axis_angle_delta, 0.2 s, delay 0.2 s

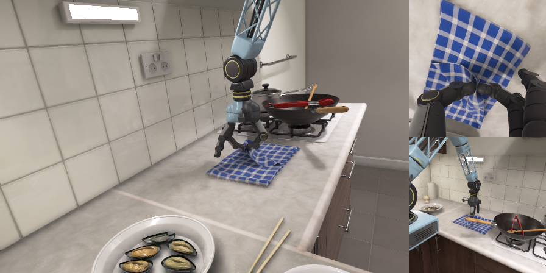R 669 -27 51, 2 0 -100, 95 30 2, 0, tips 0 -16 158, 30 95 176, 0 8 161, -30 95 176. Camera 310 746 390, 53 -79 -31, -84 -52 -12

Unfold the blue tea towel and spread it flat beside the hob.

position: -0.2 2.1 4.9; rotation: 0.26 -0.18 0.95 8.0; gripper: 0.0; thumb: 0.0 0.9 -0.4; middle: 0.0 -1.4 -0.8; ring: 0.0 -0.1 0.0
